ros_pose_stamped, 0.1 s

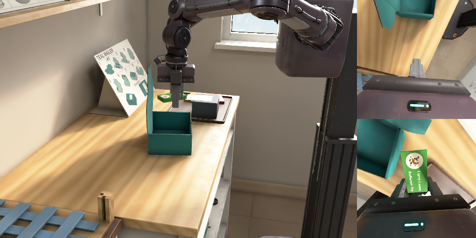R 506 -205 991, 0 0 -100, 51 -86 0, 57. L 502 253 1104, 0 0 -100, -100 0 0, 0. Base. Camera 482 1500 1534, 1 -93 -36, -100 -1 2
right_pose: {position: {x: 0.5056, y: -0.2053, z: 0.9911}, orientation: {x: -0.965, y: -0.263, z: 0.002, w: 0.001}}
right_gripper: {position: 0.0568}
left_pose: {position: {x: 0.5017, y: 0.2526, z: 1.1037}, orientation: {x: 0.708, y: -0.706, z: 0.001, w: 0.000}}
left_gripper: {position: 0.0000}
base: {forward: 0.0000, left: 0.0000, turn_left: 0.000}

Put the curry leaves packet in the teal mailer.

right_pose: {position: {x: 0.5040, y: -0.1775, z: 0.9903}, orientation: {x: -0.983, y: -0.182, z: -0.002, w: 0.002}}
right_gripper: {position: 0.0545}
left_pose: {position: {x: 0.5017, y: 0.2526, z: 1.1032}, orientation: {x: 0.709, y: -0.706, z: 0.000, w: 0.000}}
left_gripper: {position: 0.0002}
